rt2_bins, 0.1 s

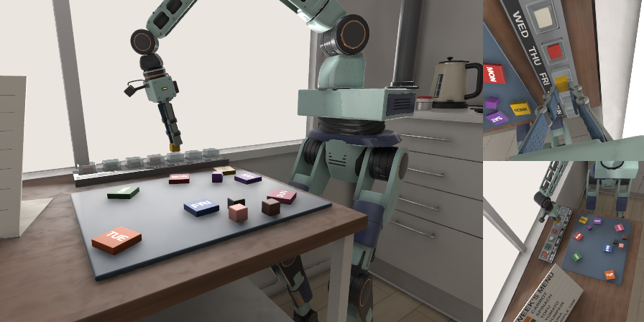R 410 -333 96, -24 5 -97, -18 -98 0, 24. Base. Camera 868 475 235, -66 -72 -23, -74 68 0

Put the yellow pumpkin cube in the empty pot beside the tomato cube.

0 128 128 123 128 128 128 255 128 128 128
